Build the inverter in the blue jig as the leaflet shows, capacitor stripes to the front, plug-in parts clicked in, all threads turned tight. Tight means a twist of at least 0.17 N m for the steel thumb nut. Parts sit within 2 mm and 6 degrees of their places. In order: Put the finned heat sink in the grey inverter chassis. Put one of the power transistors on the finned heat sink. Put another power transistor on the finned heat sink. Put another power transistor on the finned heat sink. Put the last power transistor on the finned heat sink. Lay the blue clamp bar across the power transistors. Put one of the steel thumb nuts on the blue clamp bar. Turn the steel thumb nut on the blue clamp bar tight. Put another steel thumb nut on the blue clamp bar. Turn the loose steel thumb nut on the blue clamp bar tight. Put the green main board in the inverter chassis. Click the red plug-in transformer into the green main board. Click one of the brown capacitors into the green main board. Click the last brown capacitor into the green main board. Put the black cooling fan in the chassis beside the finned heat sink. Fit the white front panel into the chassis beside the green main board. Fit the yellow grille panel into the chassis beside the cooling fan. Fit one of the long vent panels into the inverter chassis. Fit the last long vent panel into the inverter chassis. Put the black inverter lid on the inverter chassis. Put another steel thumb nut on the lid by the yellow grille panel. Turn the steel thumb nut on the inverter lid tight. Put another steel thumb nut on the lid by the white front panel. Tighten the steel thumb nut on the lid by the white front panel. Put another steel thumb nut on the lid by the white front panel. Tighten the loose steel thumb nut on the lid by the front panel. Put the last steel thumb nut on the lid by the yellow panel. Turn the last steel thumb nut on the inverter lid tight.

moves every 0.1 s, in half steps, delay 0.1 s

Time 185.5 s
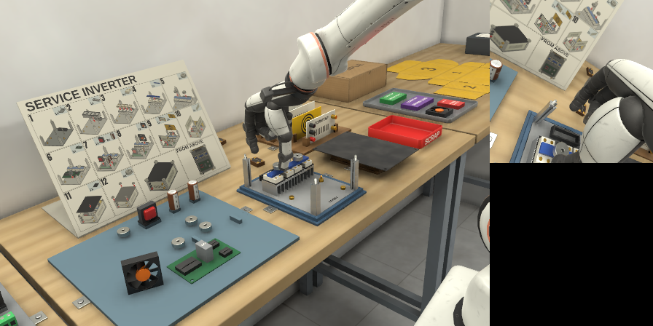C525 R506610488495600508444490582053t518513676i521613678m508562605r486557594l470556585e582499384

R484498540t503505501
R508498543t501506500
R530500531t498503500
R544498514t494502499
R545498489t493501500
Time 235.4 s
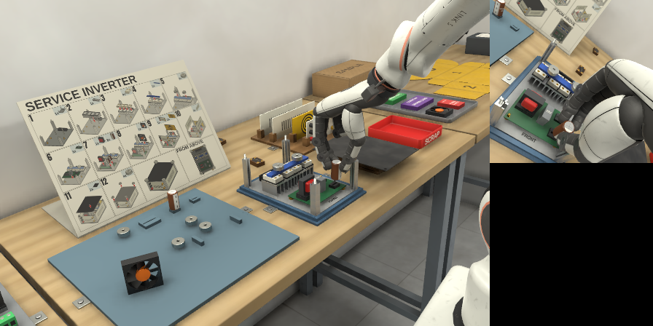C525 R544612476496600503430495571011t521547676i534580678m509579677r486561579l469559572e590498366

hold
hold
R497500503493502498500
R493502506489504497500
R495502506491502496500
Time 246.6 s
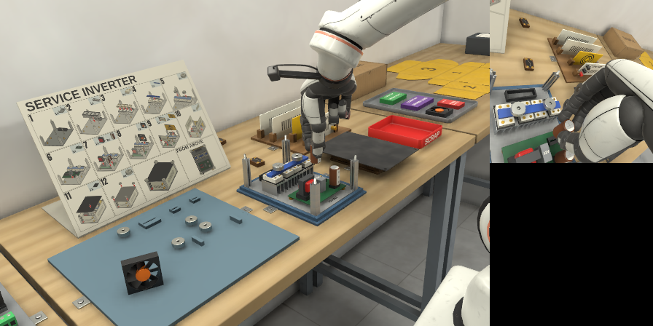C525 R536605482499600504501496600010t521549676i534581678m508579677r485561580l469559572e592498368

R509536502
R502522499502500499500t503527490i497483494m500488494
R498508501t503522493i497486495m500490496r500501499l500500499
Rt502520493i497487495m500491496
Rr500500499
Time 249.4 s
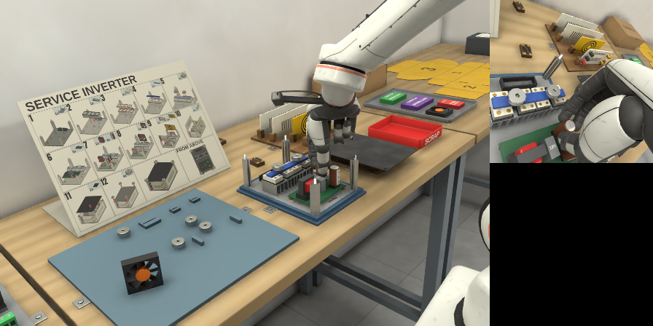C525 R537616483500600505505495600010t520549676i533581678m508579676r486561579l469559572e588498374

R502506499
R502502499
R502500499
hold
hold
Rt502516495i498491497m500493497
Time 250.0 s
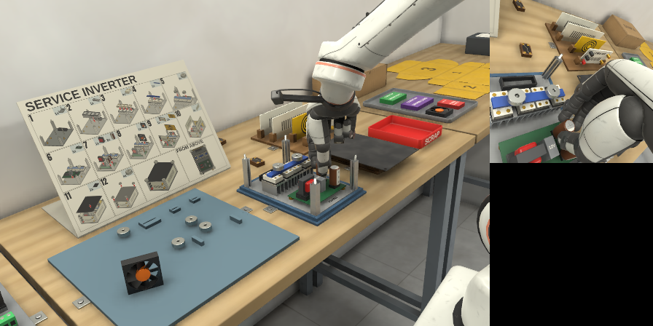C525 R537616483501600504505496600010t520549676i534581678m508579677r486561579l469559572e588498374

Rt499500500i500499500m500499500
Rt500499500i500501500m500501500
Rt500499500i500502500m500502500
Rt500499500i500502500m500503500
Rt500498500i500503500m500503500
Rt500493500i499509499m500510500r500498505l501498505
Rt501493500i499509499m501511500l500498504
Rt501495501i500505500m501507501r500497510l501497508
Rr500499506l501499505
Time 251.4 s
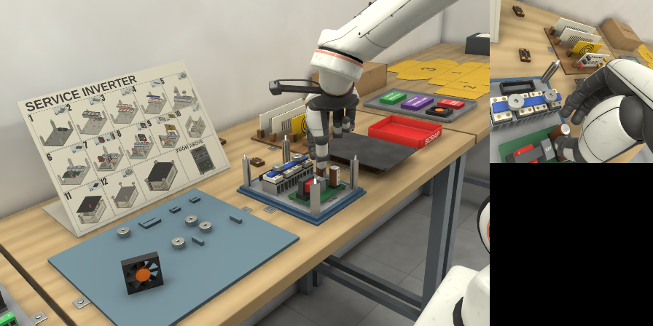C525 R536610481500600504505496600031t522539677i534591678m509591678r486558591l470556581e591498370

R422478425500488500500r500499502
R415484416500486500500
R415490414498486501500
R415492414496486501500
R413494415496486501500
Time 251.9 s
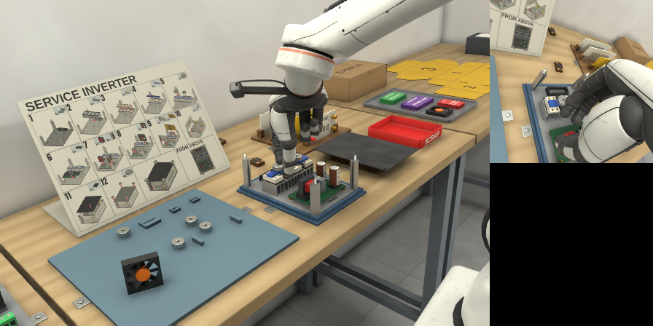C525 R515603461501600506494494600029t522541677i534591678m509591678r486557593l469556584e596498367

R412496413498486501500
R413498415498486501500
R413498415496486501500
R413500415496486501500
R413500415499486502500
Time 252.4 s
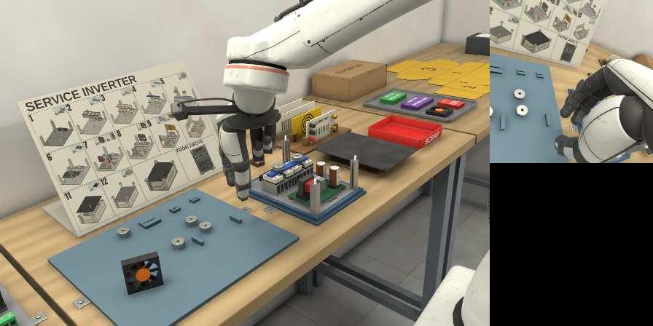C525 R491602438500600506482494598029t522541677i534591678m509591678r486557593l469556584e592498371

R413502415499486502500
R415502416496486501500
R418504417496486501500
R427504427499488502500
R445504445499492502500
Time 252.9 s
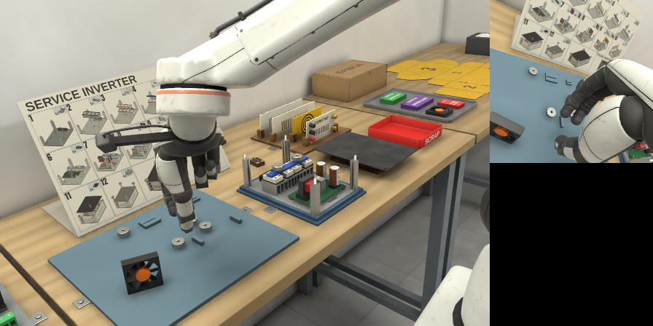C525 R468602415500600506470494595029t522541677i534591678m509591678r486557593l469556584e577499373

R462504463499494502500
R477504478498494501500
R490502488
hold
R500500500499500502500
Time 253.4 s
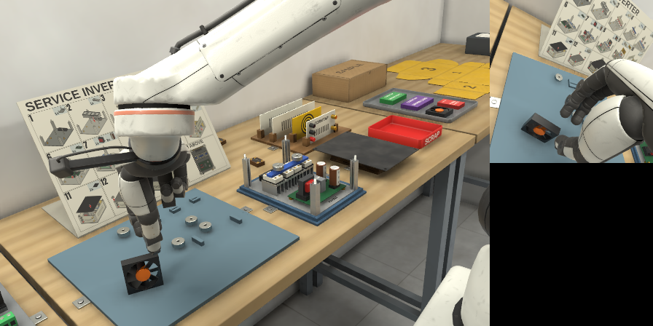C525 R458604405500600506465494594029t522541677i534591678m509591678r486557593l469556584e570500372

hold
R502498501
hold
hold
R505498503
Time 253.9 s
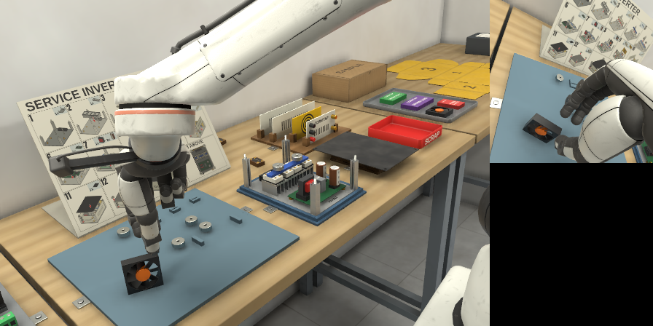C525 R458604405499600506465494594029t522541677i534591678m509591678r486557593l469556584e570500372

hold
hold
hold
R484518503t499499500i500501500m500501500
R468538505
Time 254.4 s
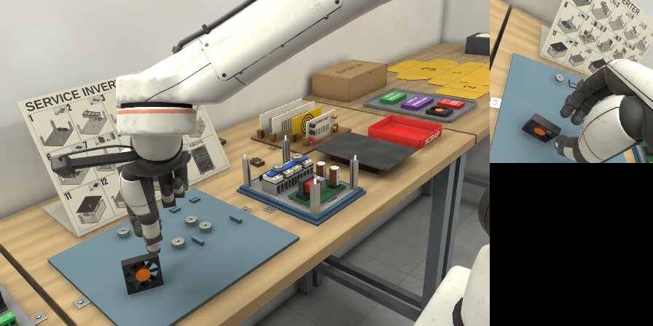C525 R458604405499600506465494594029t522541677i534591678m509591678r486557593l469556584e570500372

R472546504
R484540503
R494528502
R501518502
R502506501
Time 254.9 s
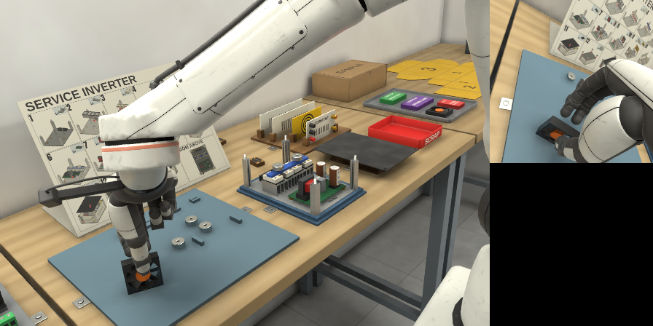C525 R452614406499600506465494594030t521541677i534592678m509592678r486557593l469556584e560503372

hold
hold
Rt500503500i500497500m500497500
Rt500505500i500494500m500495500
Rt500505500m500495500
Rt500505500i500494500m500495500
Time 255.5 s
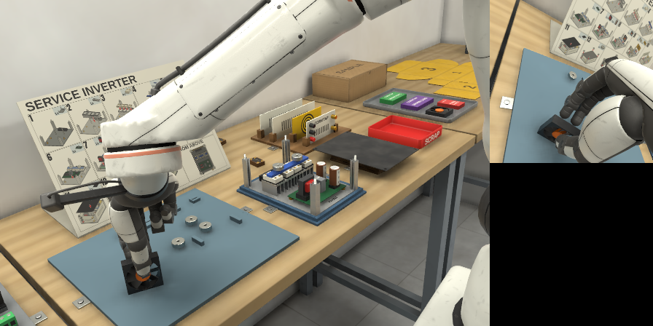C525 R452615406499600506465494594023t521544677i534588678m509589678r486557593l469556584e560503372

Rt500505500i500494500m500495500
Ri500494500m500495500
Rt500505500i500494500m500495500
Rt500500499i500498500m500494500
Rt501506498i499497498m500498498
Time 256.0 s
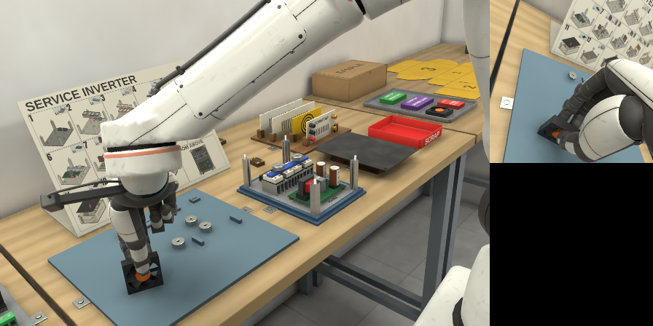C525 R452615406499600506465494594012t521548677i534581679m509582679r486557593l469556584e560503372

Rt502516495i498493497m500494496r500500497l501500497
Rt502526492i498489496m500492495r500500496l501501496
Rt502526491i498488496m499490495r500500496
R505494503i498487495m499489495r500500496l501501496
R513476517500498500500r500500496
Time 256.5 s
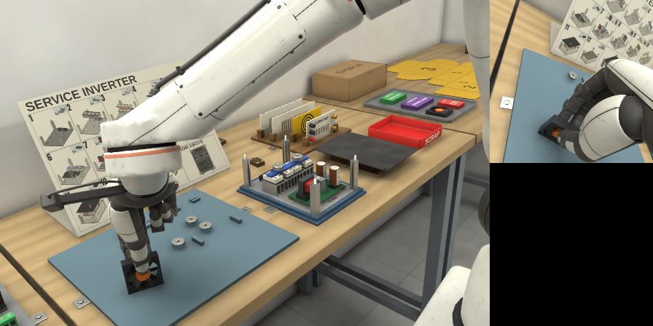C525 R452615406499600506465494594009t521550676i534581678m509581677r486557589l470557580e560503372

R525458536500496500500r500501496l501501497
R541448563500492500500r500501496l500501497
R555450584500488500500
R563452596500488500500r500501496l500501497
R566458598500488500500
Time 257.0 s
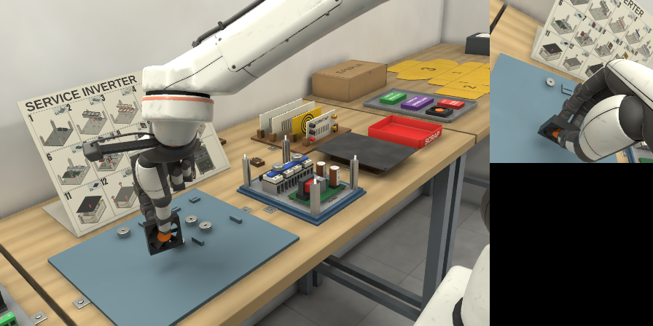C525 R462604422498600505459495591009t521550676i534580678m509581677r486558584l470558575e572499375

R566460600500488500500r499501497l500501497
R567464602502488499500
R567468603502488501500r499502498
R567472602502488499500
R567474603502488499500
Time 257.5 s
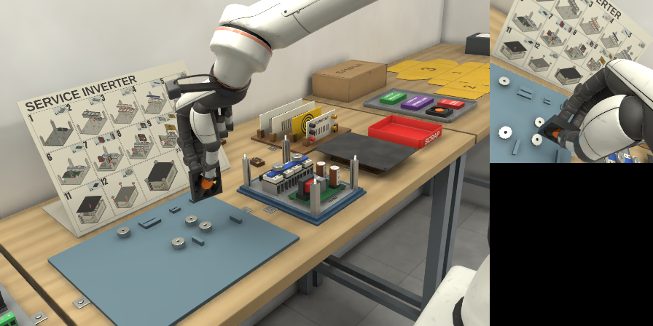C525 R479595449497600504448495585009t521550676i534580678m509581677r486560580l469559572e587498373

R567478602502488499500
R567484603502488499500
R567490602502488499500
R567502602504488499500
R566512600504488499500
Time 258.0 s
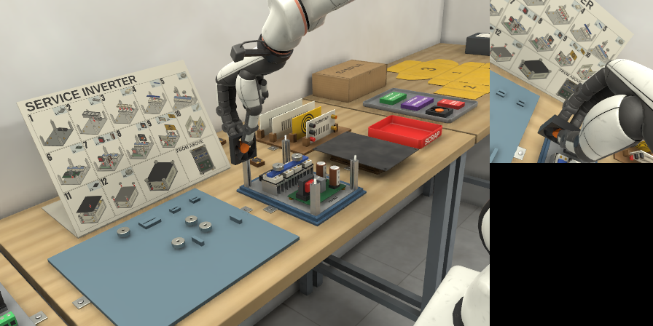C525 R497591477497600503438496578009t521550676i534580678m509581677r485560580l469559572e587498375

R560532591502490499500
R552550581502490499500
R536560552
R520560526502496501500
R506544505
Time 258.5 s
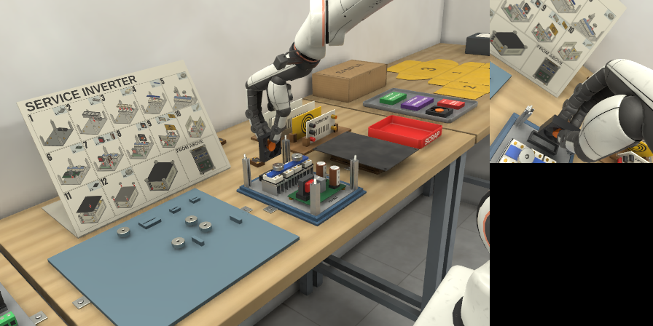C525 R510603498496600503431495572009t521550676i534580678m509581677r485560580l469559572e581500389

R501528498502500499500
R499510496
hold
hold
hold
hold
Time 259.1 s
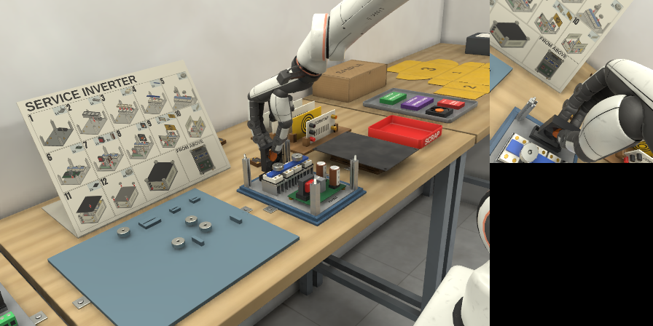C525 R510608498496600504431495572009t521550676i534580678m509581677r485560580l469559572e580500392

R499500498
R499500496
hold
Rt504524491r500501499
hold
hold
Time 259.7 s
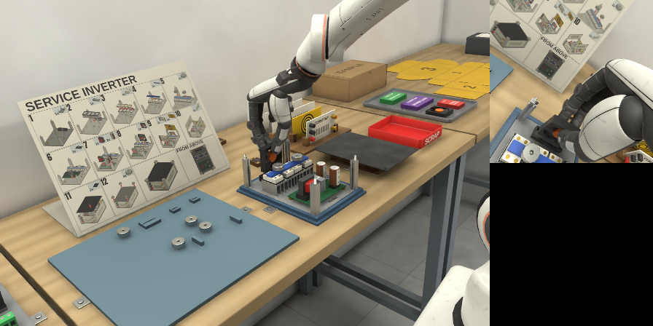C525 R510608498496600504431495572009t521550676i534580678m509581677r486560580l469559572e580500392

R502504499498502501500
R500508500496506499500
R500510500
R499508498
R501508498
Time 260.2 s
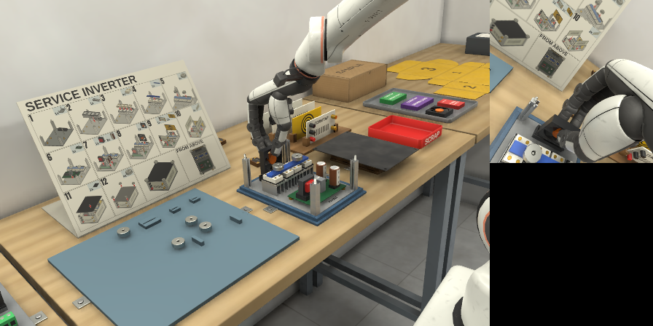C525 R510610498497600502433497574009t522550676i534580678m509581677r486561579l469559572e579501393

R502508499
R502506499
hold
R501498498
hold
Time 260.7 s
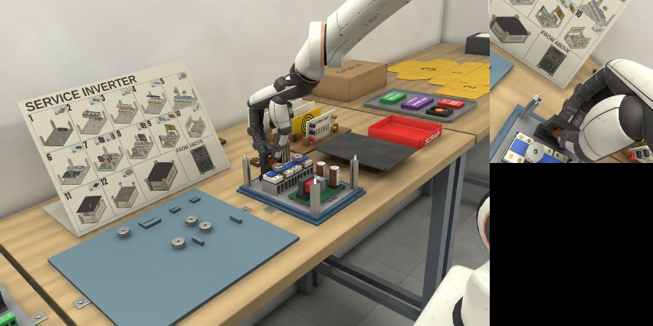C525 R510612498497600502433496574009t522550676i534580678m509581677r486561579l469559572e579501394

hold
R502504499
R502510499
R501512498
R501508498
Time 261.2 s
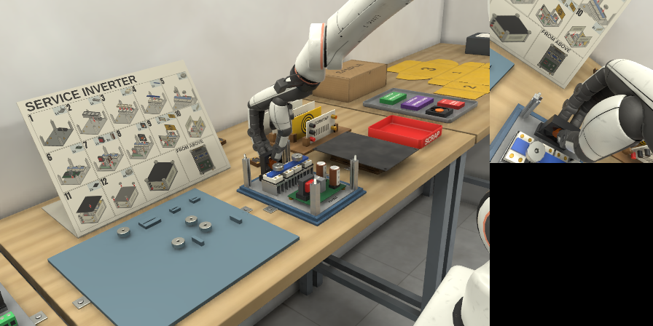C525 R510613498497600502433496574009t522550676i534580678m509581677r486561579l469559572e579501394

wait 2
Rt502519494i498490497m499492497
Rt501506498i499497499m500497499
Rt500499500i500501500m500501500
Rt500499500i500501500m500501500
Rt500499500i500502500m500502500
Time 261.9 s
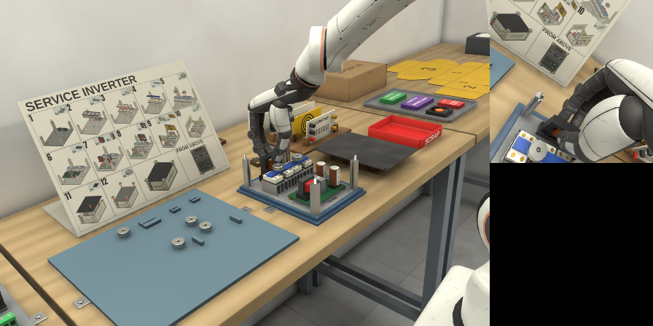C525 R510614498497600502433496574012t521549676i534582678m509582678r486561579l469559572e579501394

Rt500498500i500502500m500502500
R500500500t500494500i500507500m500506500r500499502l500499502
Rt500492500i500509500m500507500
Rt500495500i499507500r500497509l501497507
Rr500498506l501498504
R502494499t500501500l501498508
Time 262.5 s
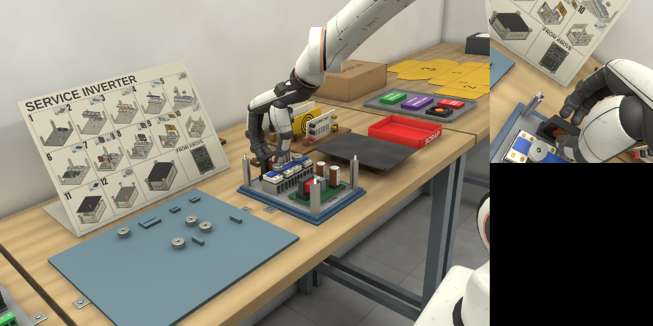C525 R510614498497600502433496574028t521541676i534591678m509590678r486559583l469558575e578501395

R498476501r500500503
R489454505l501499506
R466448518502498501500r500500503l501500503
R442454536506498505500r500500503
R427470544506498505500r500500503
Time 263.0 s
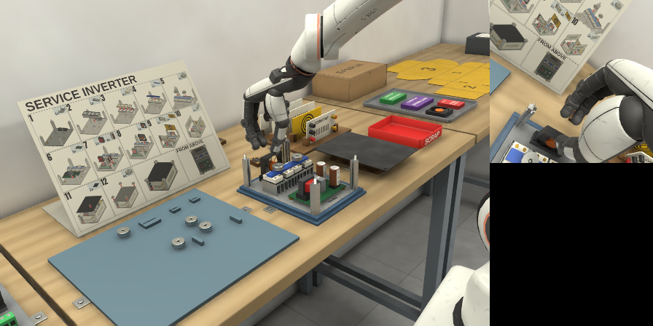C525 R506607500496600503432495573028t521542676i533591678m509591678r486558590l470555584e578501394

R424480547506498505500r500500503
R434490538506498505500r500499502
R451494526506498505500
R471496515
R484498509503500503500
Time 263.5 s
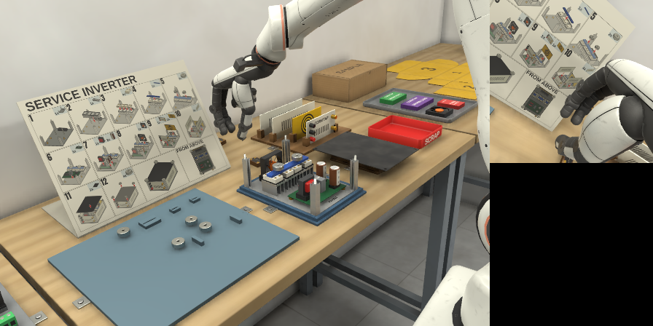C525 R488602511493600506431491572028t521542676i533591678m509591678r486557594l470556584e570506404

R493500504503500503500
hold
hold
hold
B499498500
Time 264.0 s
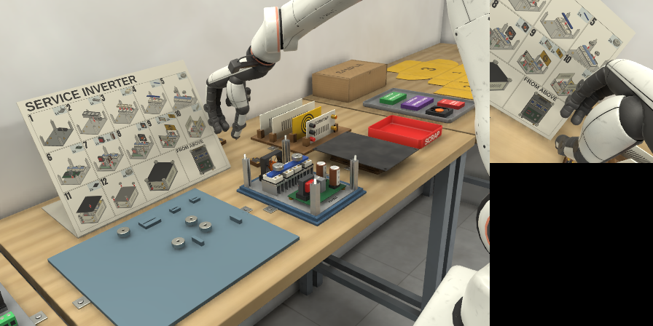C525 R486602513492599508431489571028t521542676i533591678m509591678r486557594l470556584e569507405

B497490500
B494479500
B490468500
B487459500
B485452500
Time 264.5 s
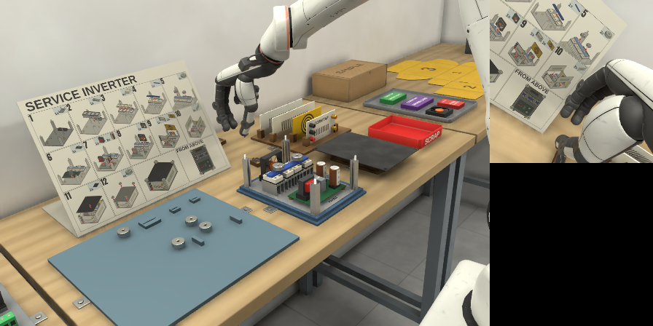C525 R492602517492599508431489572028t521542676i533591678m509591678r486557594l470556584e576506410

B483445500
B482440500
B481438500
R502498499 B481437500
B481439500
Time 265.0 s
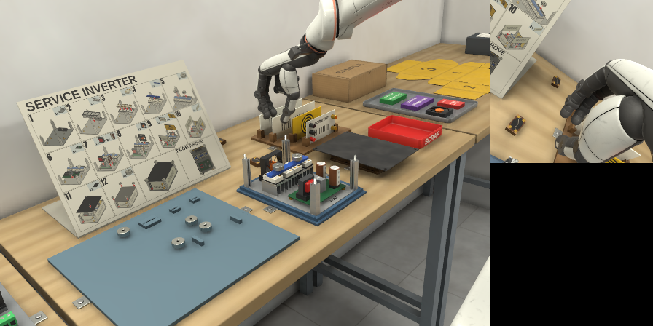C525 R519602535492599508431489571028t521542676i533591678m509591678r486557594l470556584e603507427

B482441500
B483447500
B486454500
B488462501
B491472501
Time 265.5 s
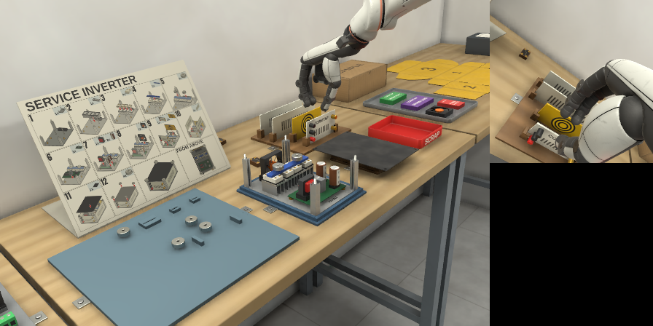C525 R546602553491599508431489571028t521542676i533591678m509591678r486557594l470556584e630507445

B495482500
B498492499
hold
hold
hold
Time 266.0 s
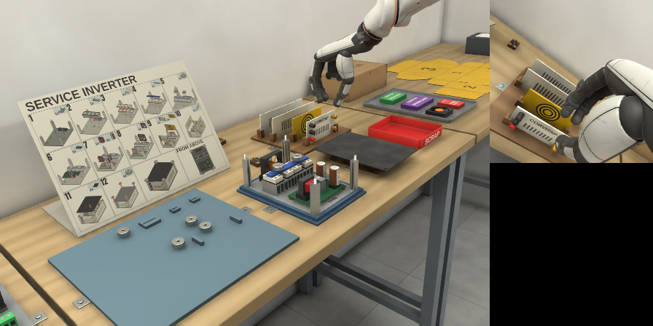C525 R554602558491599508431489571028t521542676i533591678m509591678r486557594l470556584e637507450

hold
R484518496t500502500i500497500m500498500
R469536492t500504500i500495500m500495500
R469546492t500504500i500495500
R484538494t500504500i500496500m500496500
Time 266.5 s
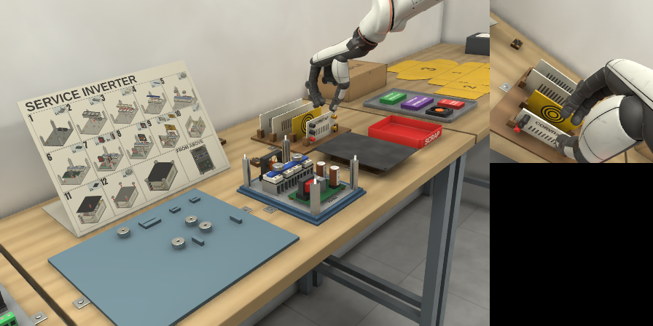C525 R550606557492599508431489571024t521544676i533589678m509589678r486557594l470556584e635508451

R494528495i500498499m500499499
R499518498t501510497i499494498m500495498r500501497l500500497
Rt500501500i500499500m500499500r500501500l500499500
Rt500506498i500497499m500497499r500500498l500500499
Rt501509498i499495499m500496499r500500496l501501497
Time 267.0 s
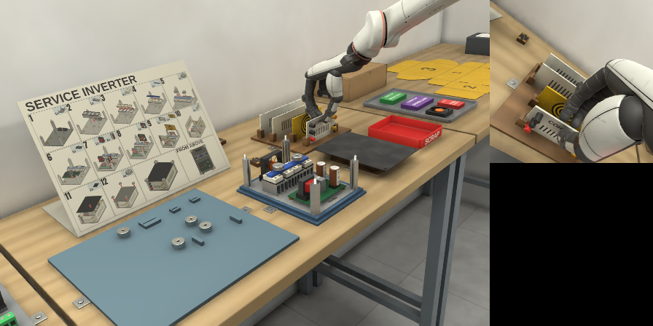C525 R548614556492599508431489571009t522552675i533582677m509583677r486558592l470556583e633510454

Rt500497501i500502501m500502501r500500501l500500501
Rt499495502i501502501m500500501
Rt499492502i501499501m500498501
hold
Ri500496500m500496500
